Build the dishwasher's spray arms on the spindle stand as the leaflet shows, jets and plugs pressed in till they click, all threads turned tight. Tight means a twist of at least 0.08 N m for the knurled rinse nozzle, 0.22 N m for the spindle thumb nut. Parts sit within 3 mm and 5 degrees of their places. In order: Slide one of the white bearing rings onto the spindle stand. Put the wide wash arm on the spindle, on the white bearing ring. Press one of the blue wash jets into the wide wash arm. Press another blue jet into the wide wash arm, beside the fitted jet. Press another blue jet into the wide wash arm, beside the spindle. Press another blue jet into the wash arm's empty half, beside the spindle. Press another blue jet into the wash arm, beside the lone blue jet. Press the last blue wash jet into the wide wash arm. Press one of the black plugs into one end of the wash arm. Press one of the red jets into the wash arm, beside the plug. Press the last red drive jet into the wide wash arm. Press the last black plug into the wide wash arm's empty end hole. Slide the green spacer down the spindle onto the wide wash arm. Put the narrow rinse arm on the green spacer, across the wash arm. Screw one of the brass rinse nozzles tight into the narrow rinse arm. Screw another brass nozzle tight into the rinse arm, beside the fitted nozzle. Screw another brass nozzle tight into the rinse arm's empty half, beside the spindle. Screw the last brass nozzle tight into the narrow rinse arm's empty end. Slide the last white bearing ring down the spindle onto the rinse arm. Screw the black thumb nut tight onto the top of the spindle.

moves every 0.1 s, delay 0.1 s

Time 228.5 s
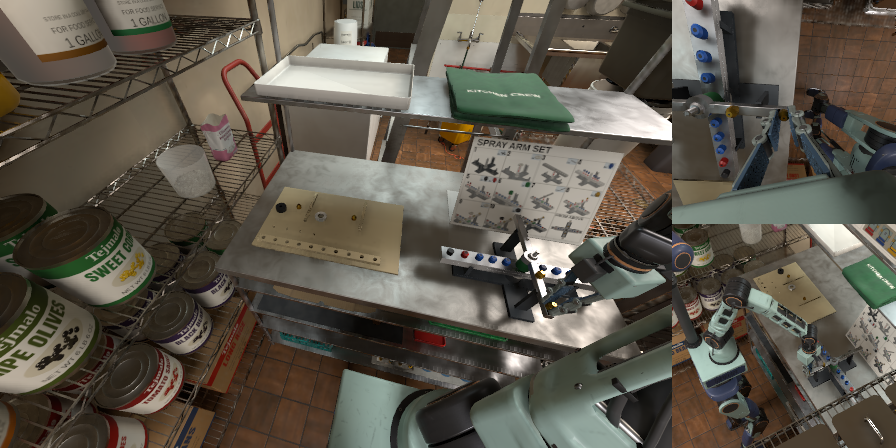C548 R624631311500600500498500400016e573504267

R500500500500553500500
R500500501500554500500
R500500501500553500500
R500500501500553500500e496499504
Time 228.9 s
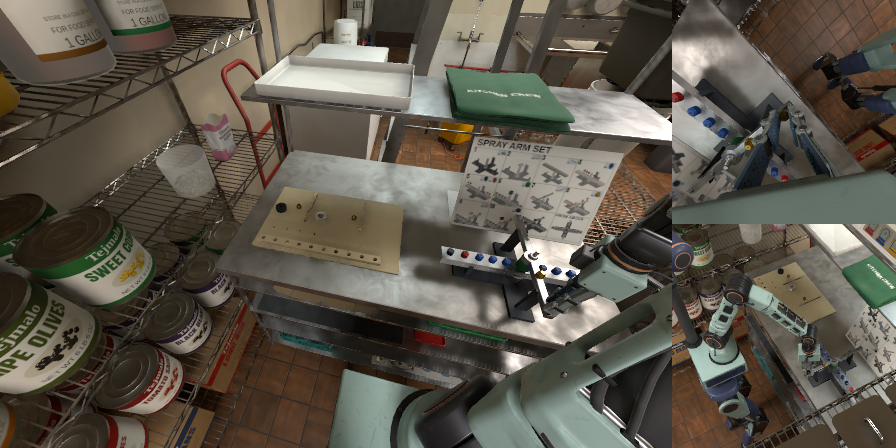C548 R624631311500600500427500432016e571504271

R500500501500553500500
R500500500501553500500
R500500501500554500500
R500500501500541500500
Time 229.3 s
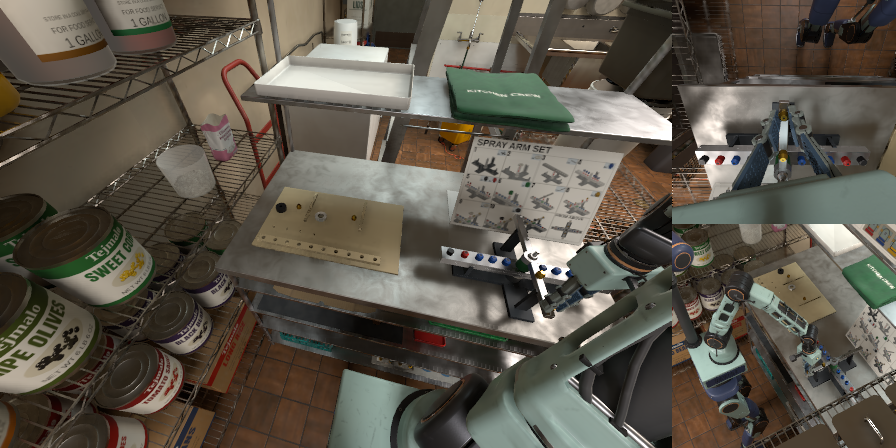C548 R624631311500600500400500506016e569504273

R500500501500519500500
hold
hold
R500500501500499500510
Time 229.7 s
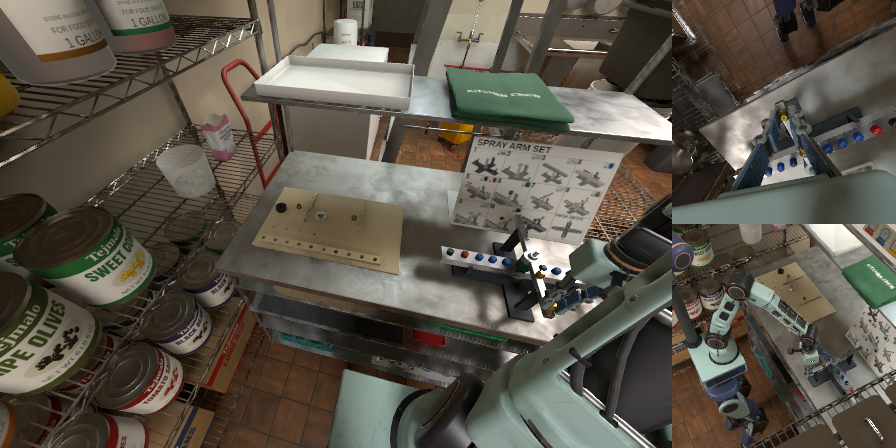C548 R624631311500600500410500543016e568504275

R500500501500499500509
R500500500
hold
R500500499500496500500
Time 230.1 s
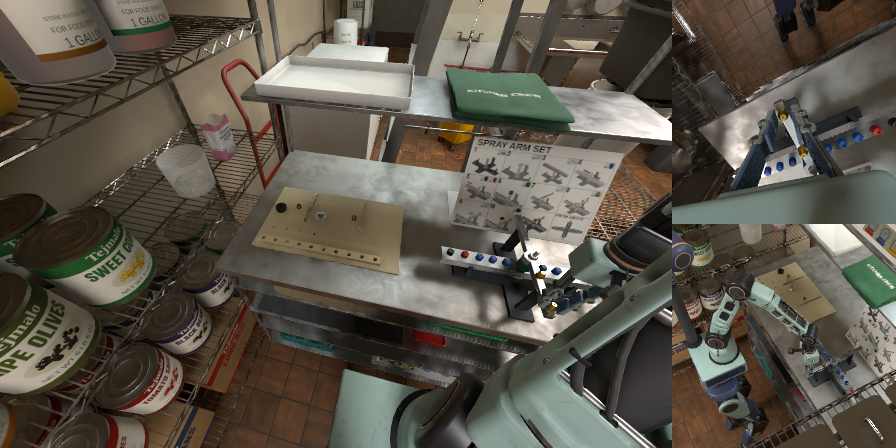C548 R624631312500600500409500542025e568504275

R500500500500478500500
R500500500500458500500
R500500500500449500500
R500500500500447500500e506499490
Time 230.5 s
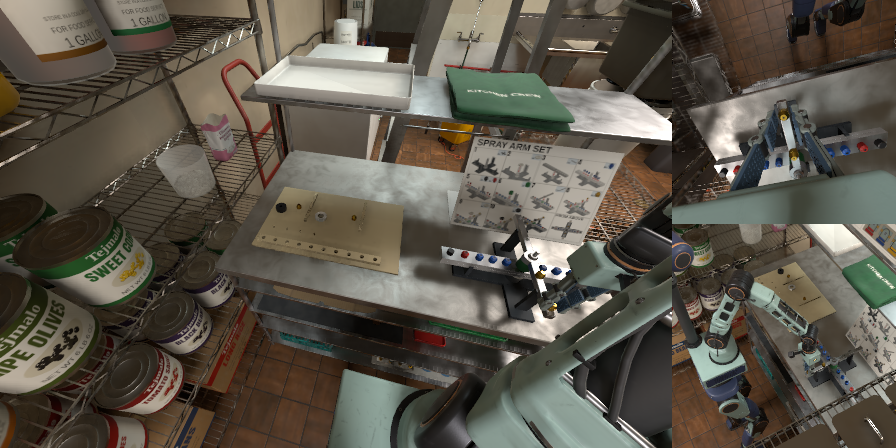C548 R624631311500600500401500511025e568504274

R500500500500448500500
R500500499500449500500
R500500500500447500500
R500500500500447500500
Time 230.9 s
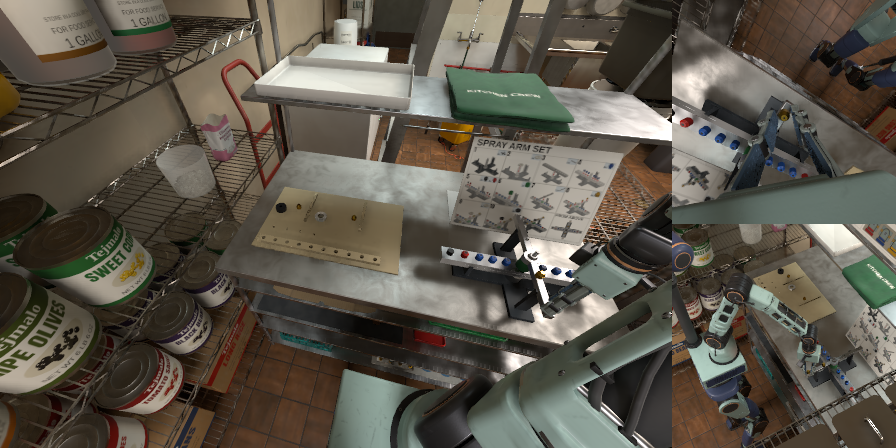C548 R624631311500600500423500436025e571504270

R500500500500447500500
R500500500500448500500
R500500500500449500500e507501491
R500500500500448500500
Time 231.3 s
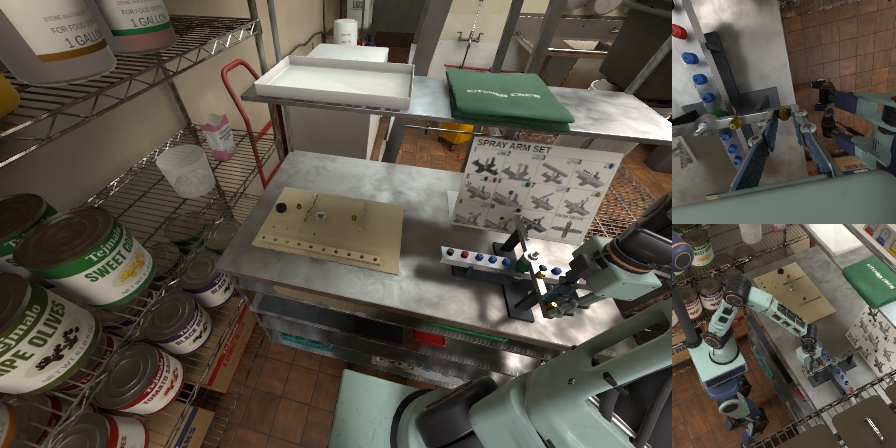C548 R624631311500600500492500400025e572504268

R500500499500447500500
R500500500499448500500
R500500500499448500500
R500500500500448500500e508502490
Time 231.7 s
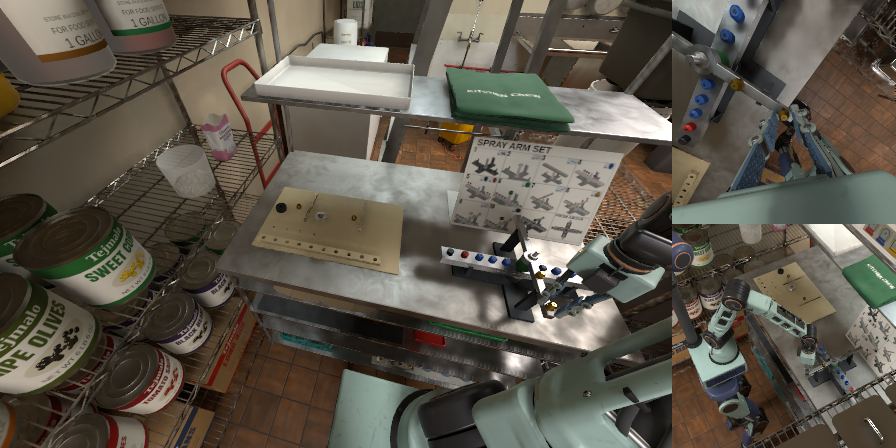C548 R624631311500600500566500425025e575504264

R500500500500447500500
R500500500500448500500
R500500501500448500500
R500500500500447500500
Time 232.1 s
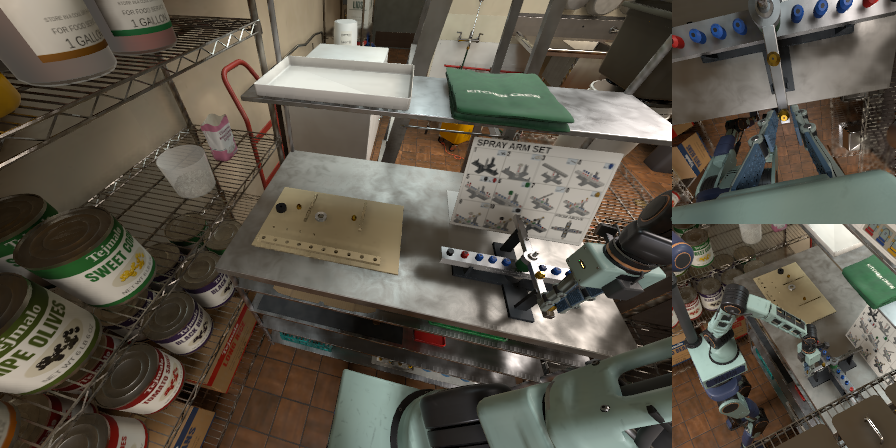C548 R624631311500600500600500495025e578505260

R500500499500448500500e511505487
R500501500500452500500
R500500500500470500500
R500500500500490500500
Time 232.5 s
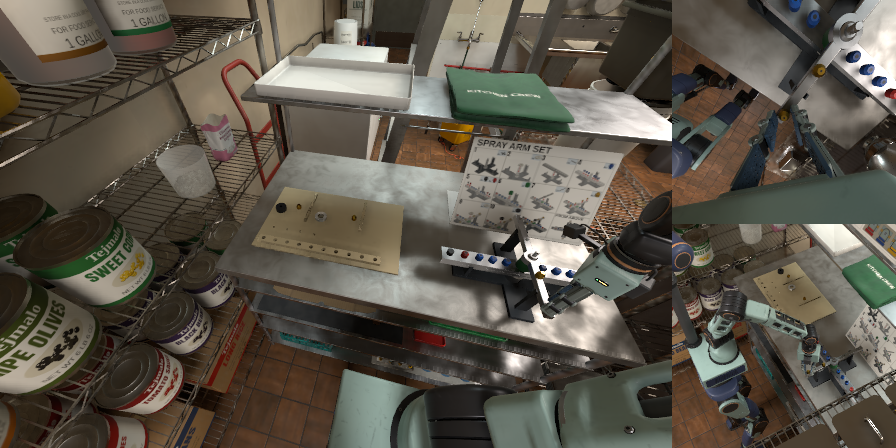C548 R624631311500600500575500567025e582507255

R500500500
R500500500500500500500
hold
R500500500500500500475
hold
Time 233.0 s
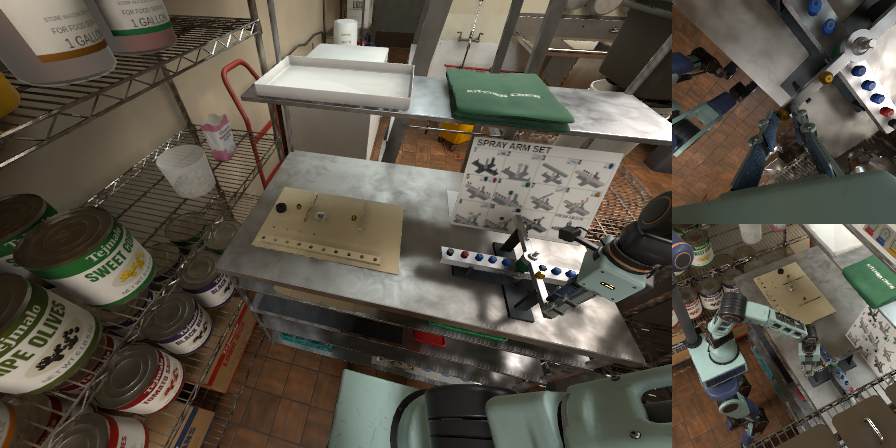C548 R624631311500600500568500573025e583507255

hold
hold
hold
hold
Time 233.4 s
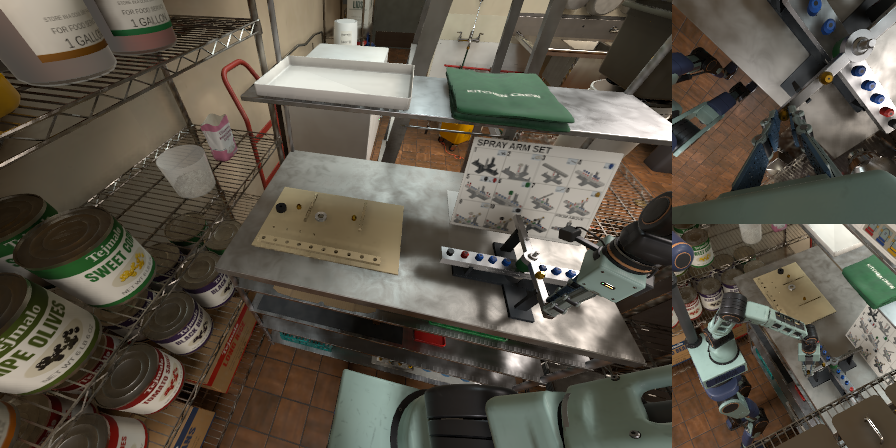C548 R624631311500600500568500573017e583507255

R500500500500504500500
R500500500500523500500
R500500500500544500500
R500500501500553500500
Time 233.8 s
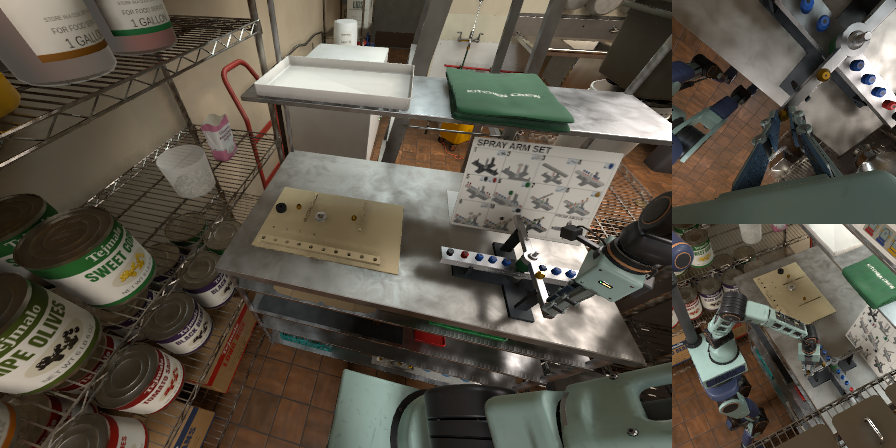C548 R624631311500600500578500562017e582507256

R500500501500555500500
R500500500500555500500
R500500500500554500500e494498507
R500500500500554500500
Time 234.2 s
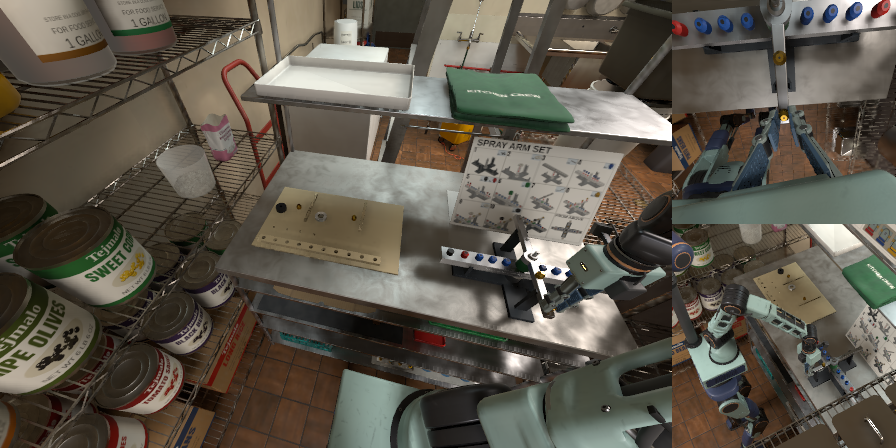C548 R624631311500600500599500485017e578505261

R500500500500554500500
R500500501500555500500
R500500500501555500500
R500500500501554500500
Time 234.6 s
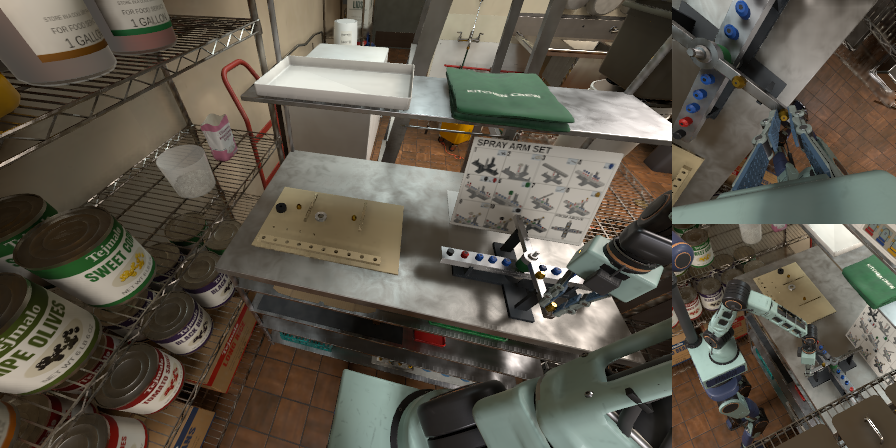C548 R624631311500600499556500417017e575504265

R500500500500554500500
R500500501500555500500e496500506
R500500501500556500500
R500500500500554500500
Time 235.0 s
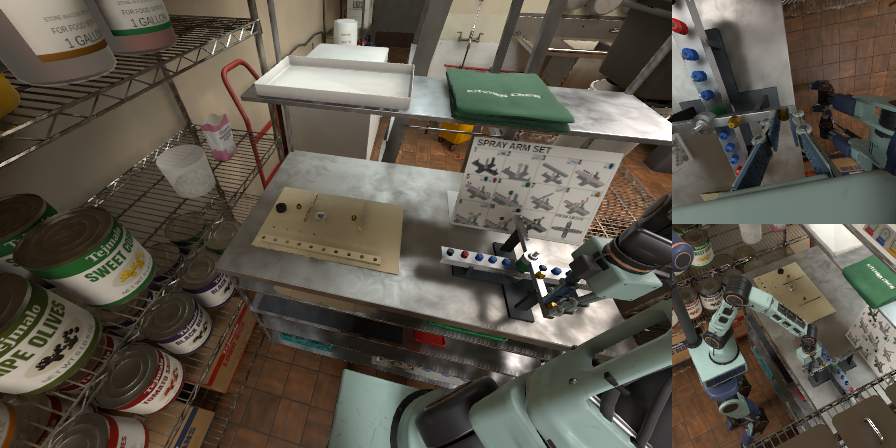C548 R624631311500600500476500403017e572504268

R500500500500554500500
R500500500500555500500
R500500500500551500500
R500500500500532499500
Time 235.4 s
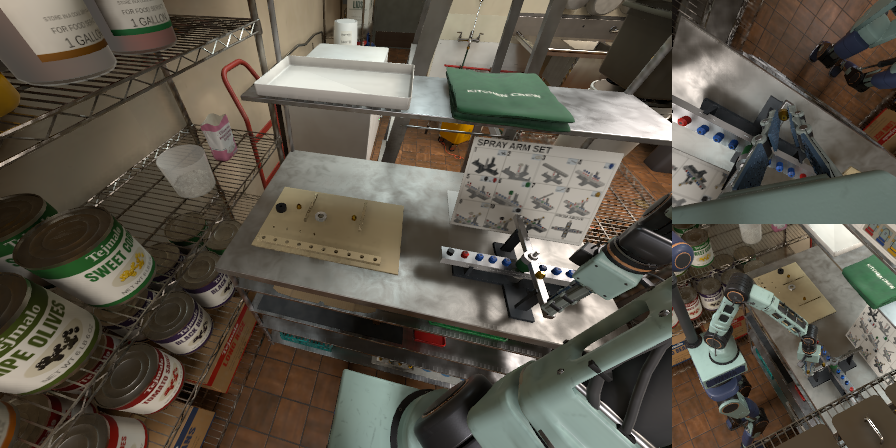C548 R624631311500600500413499451017e570504272

R500500500500512499500
hold
hold
R500500500500511500500
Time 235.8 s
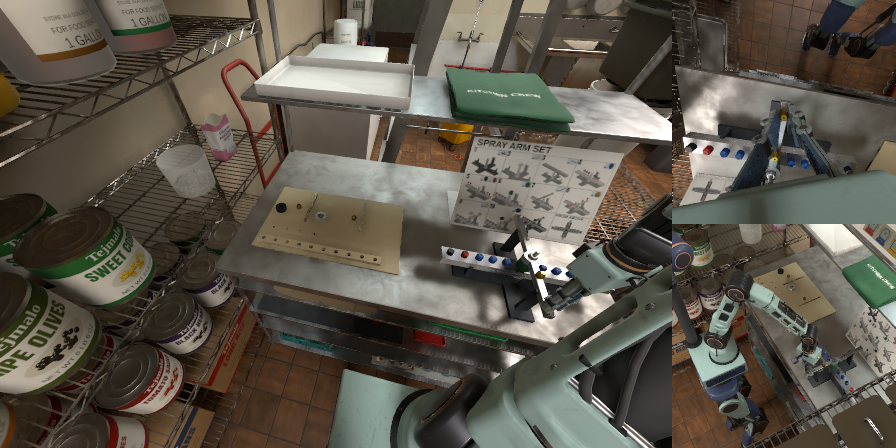C548 R624631311500600500402500479017e569504273

R500500500500521500500
R500500500500516500500
hold
hold
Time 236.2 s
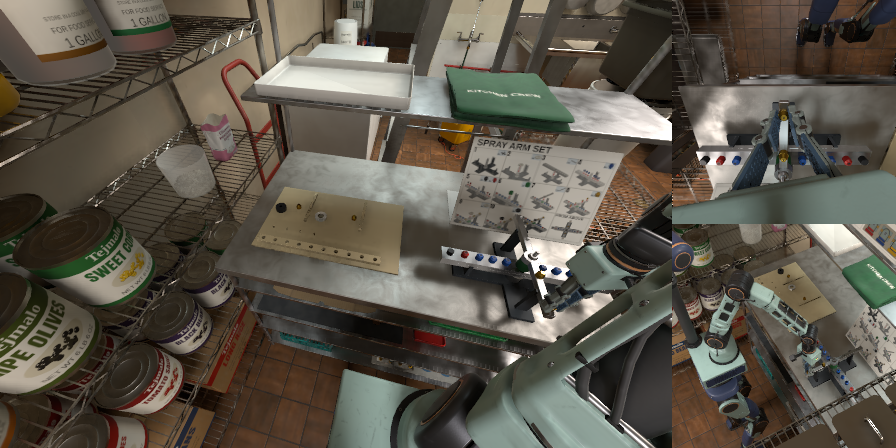C548 R624631311500600500400500497016e568504274

R500500500500500500511
hold
hold
hold
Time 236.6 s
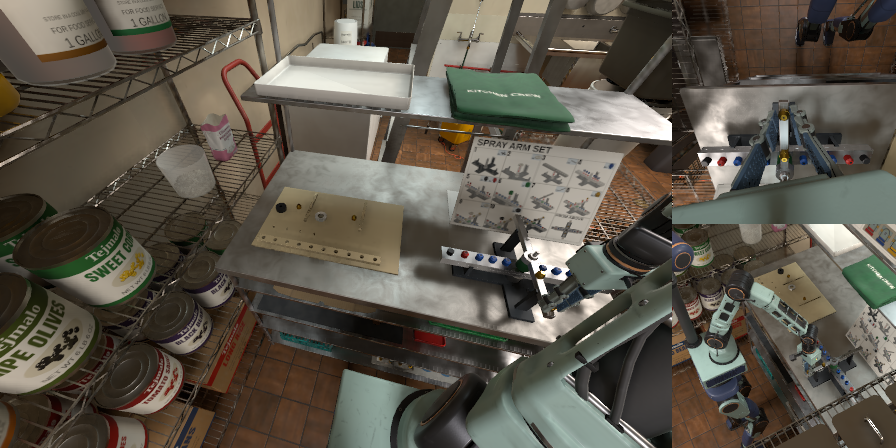C548 R624631311500600499400500499027e568504274

hold
hold
R499486500
R496475503500498500503
R484480513500491500500
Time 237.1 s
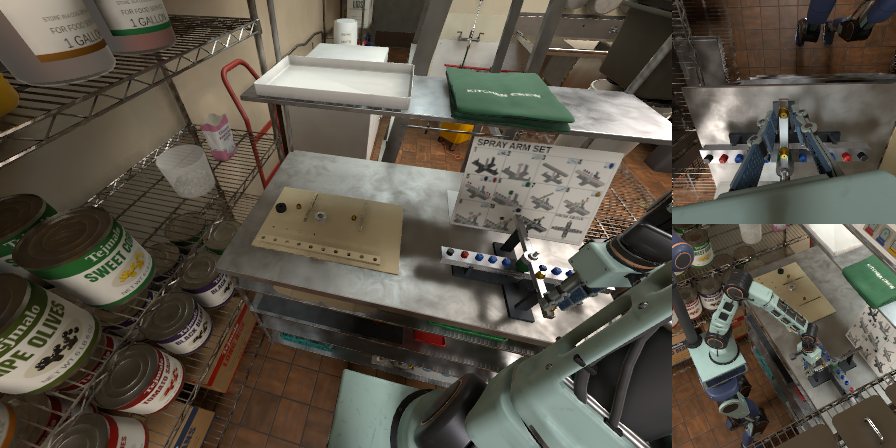C548 R623627312500600500400500499027e567503273

R471494523500483500500
R464504530500478500500e494499502
R461508532500476501500
R460509532500476501500
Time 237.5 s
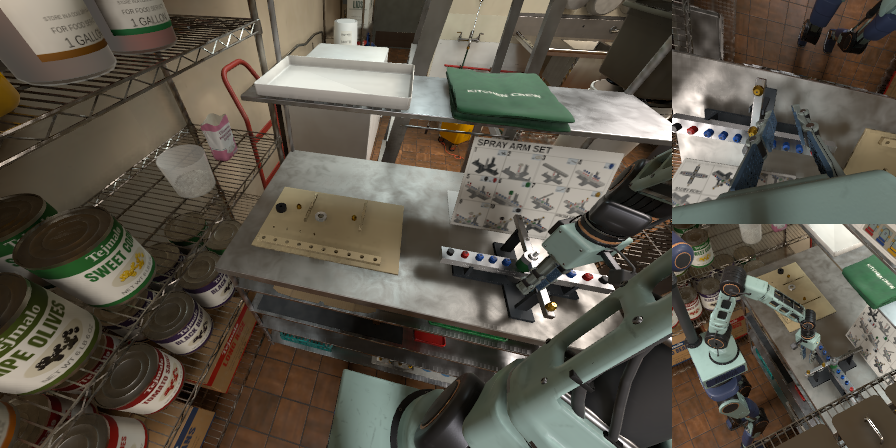C548 R611625322501600500404501472030e562501272

R459508532500476500500
R459508532500476500500
R460508533500476501500
R460508533500476501500
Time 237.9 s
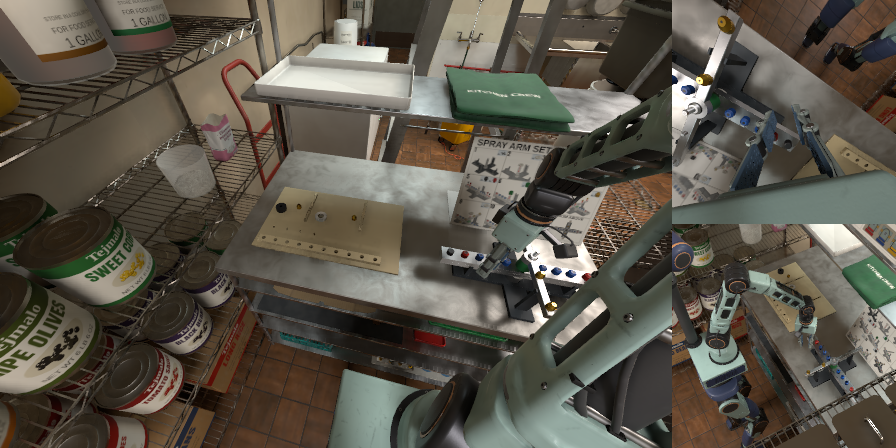C548 R593629337501600499421500439030e560502277

R460508533501476501500
R459508533501476500500
R460508532501476500500
R460508533501476501500e502510521
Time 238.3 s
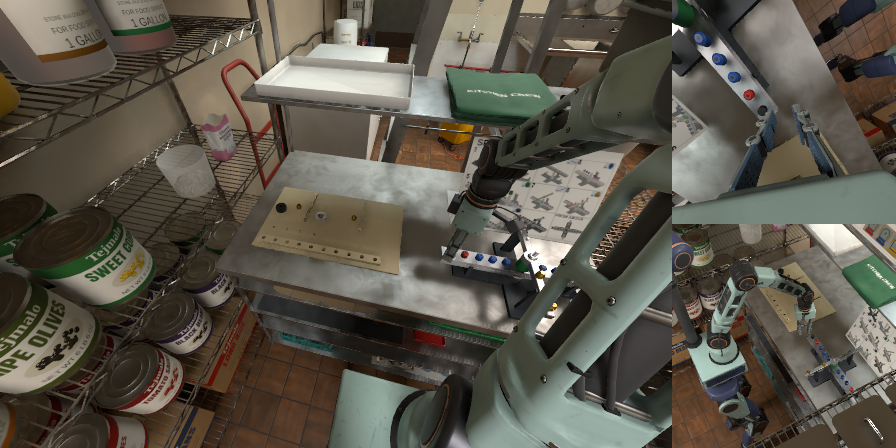C548 R575632351501600499448500414030e559505285

R460508532500476501500e503512523
R459508533500476500500e500513525
R459508533501476500500
R460508532501476501500
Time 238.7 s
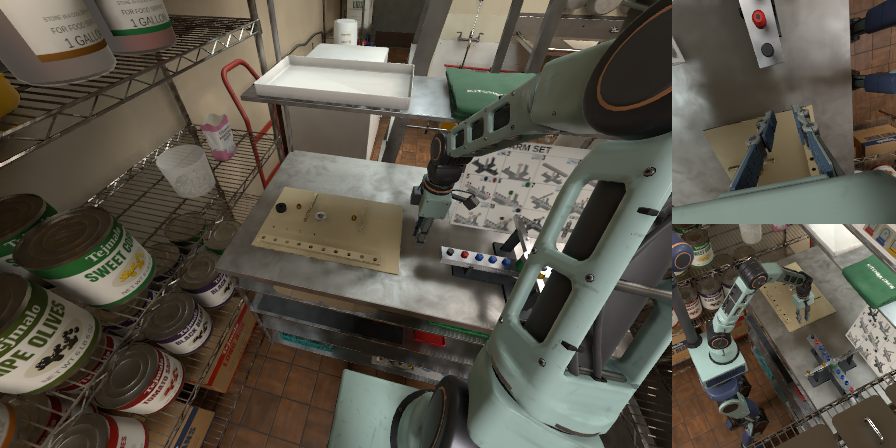C548 R557636366501600499483499401030e559510296

R461508532501476501500
R460508533501476500500
R459508532500476500500
R459508532501476500500
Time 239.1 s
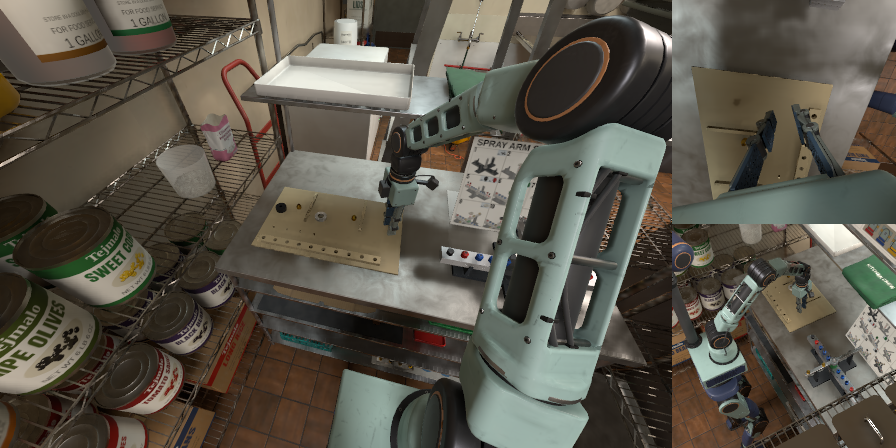C548 R539639380500600499520499402030e556518308

R460508533501476501500
R460508533501476501500e489529528
R460508533501476500500e486531527
R460508532501476500500
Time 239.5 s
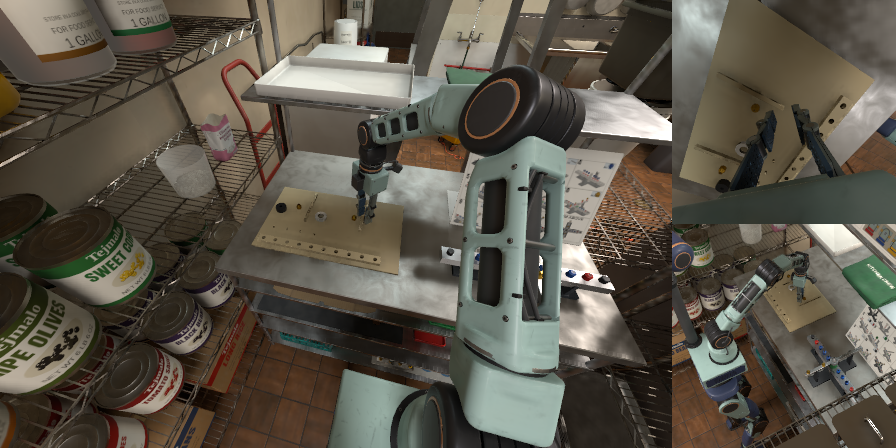C548 R522643395500600499554499416030e551530321

R460508532501477500500
R461508531501477500500
R463508529501478501500
R472506522501484501500
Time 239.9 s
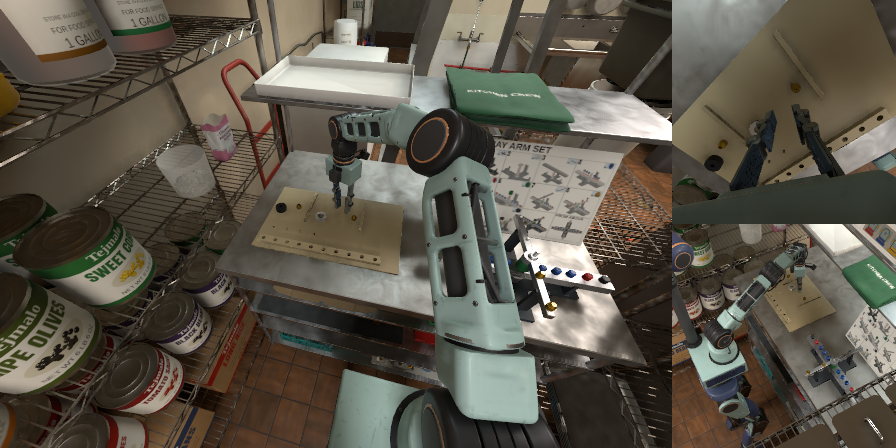C548 R504647408500600499581499441030e541546332

R484503515501490500500
R493501507501495500500
hold
R500500500
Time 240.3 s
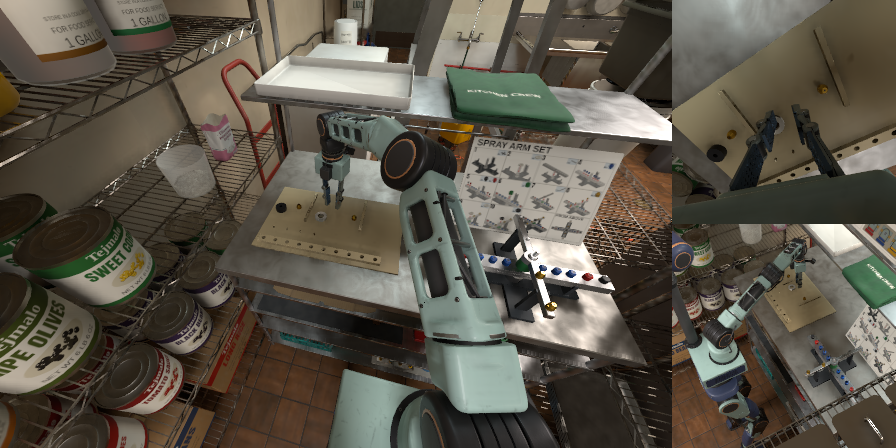C548 R498648414500600499588499452030e533556337

hold
B500501500
B500504500
B500510500
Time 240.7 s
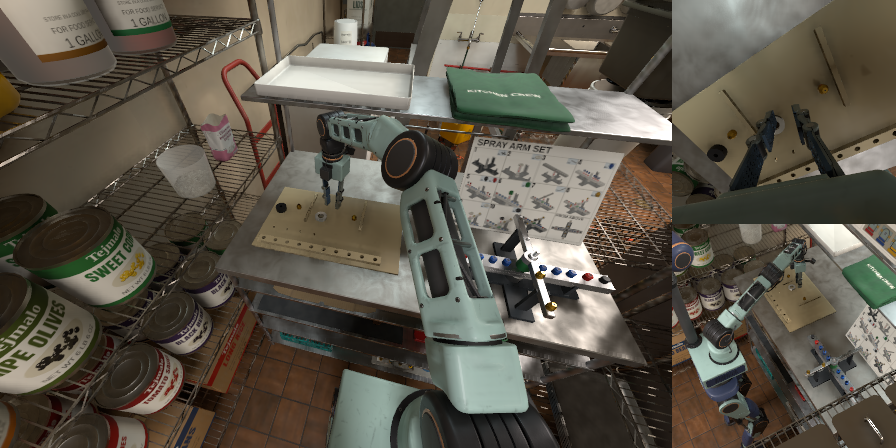C548 R498648414500600500588500452030e533556337

B500516500
B500523500
B500528500
B500531500
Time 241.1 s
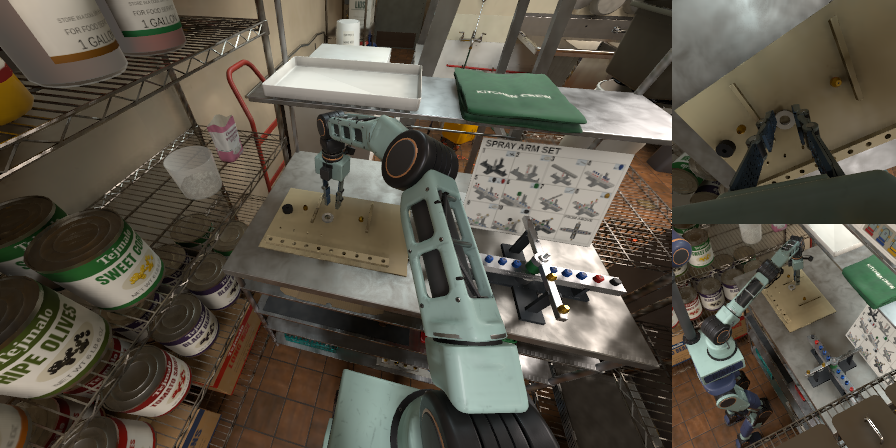C548 R498648414500600500588500452030e535556336

B500533501
B500533501
B500532500
B500529500
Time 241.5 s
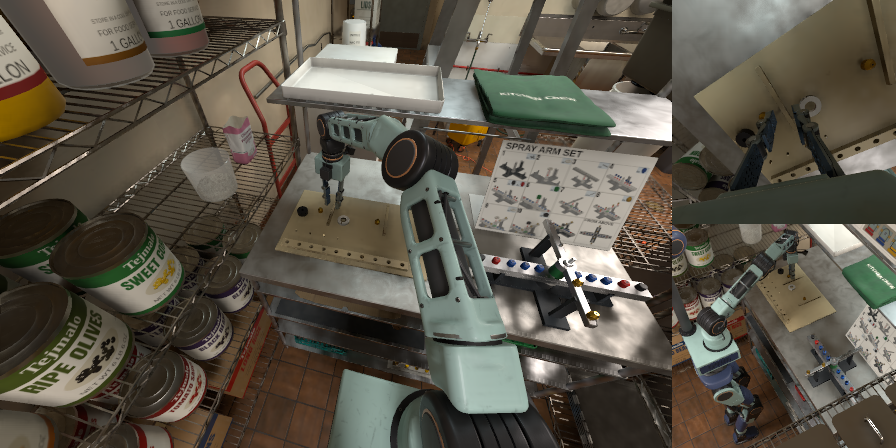C548 R498648414500600500588500452030e535556336

B500525500
B500520500
B500514500
B500507500
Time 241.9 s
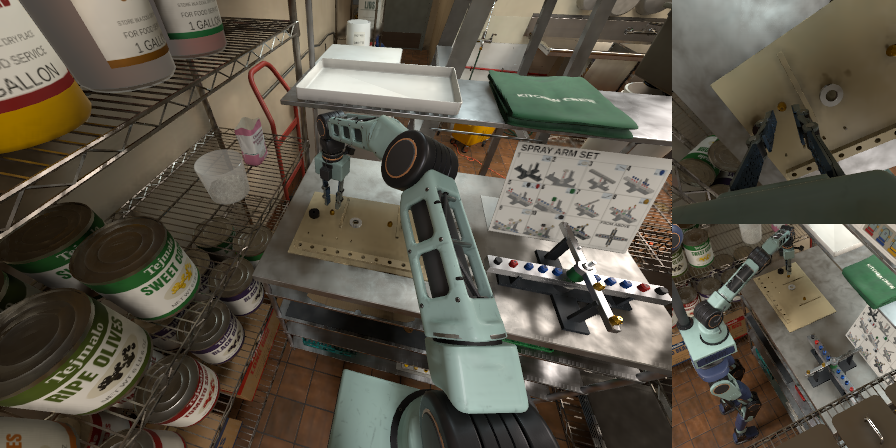C548 R498648414500600500588500452030e534556336

hold
hold
hold
hold
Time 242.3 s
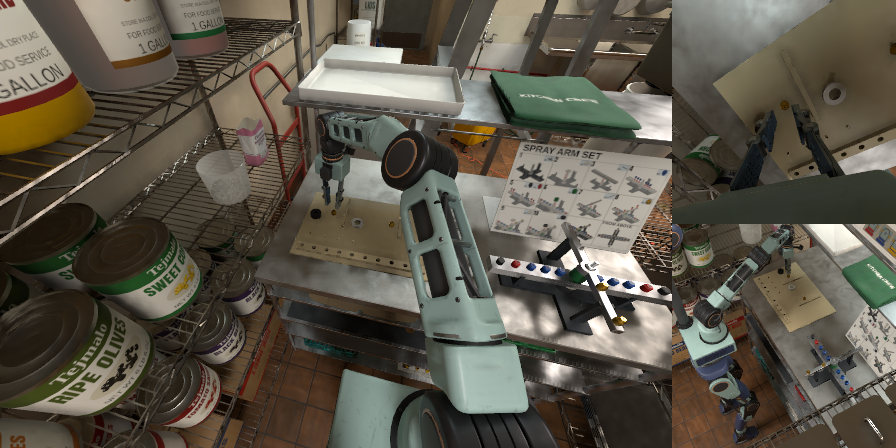C548 R498648414500600500588500452030e533556337

R500500500
R502499499
R503499499
hold
hold
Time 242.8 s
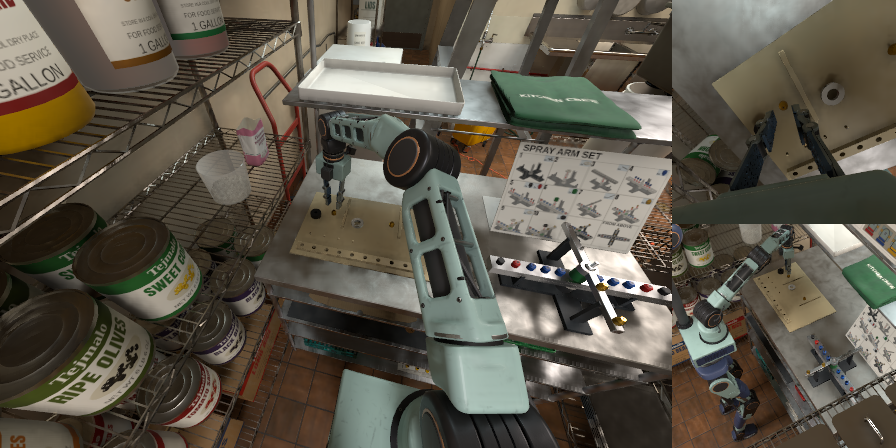C548 R499648414500600500588500452030e534555336

hold
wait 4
R500508501
R500516501
R500521501
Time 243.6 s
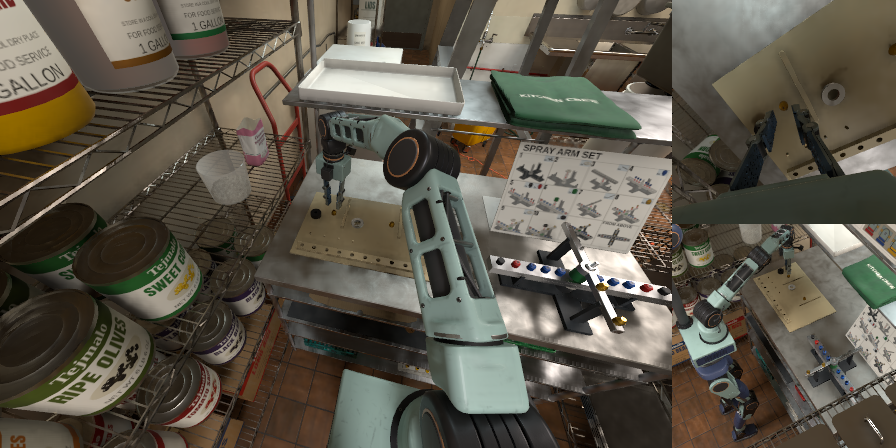C548 R499649414500600500588500452030e534556337

R500520500
R500517500
R500511500
R500505500
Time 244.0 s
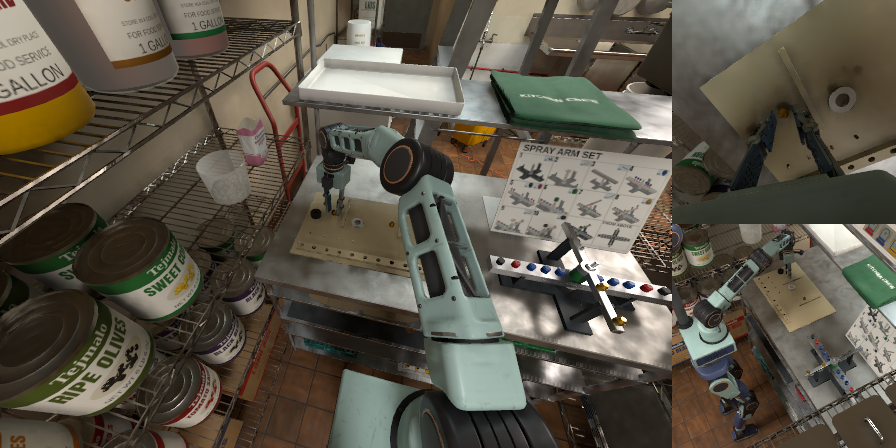C548 R499657414500600499588500452030e533560338

hold
hold
hold
R501500500500500500469
hold
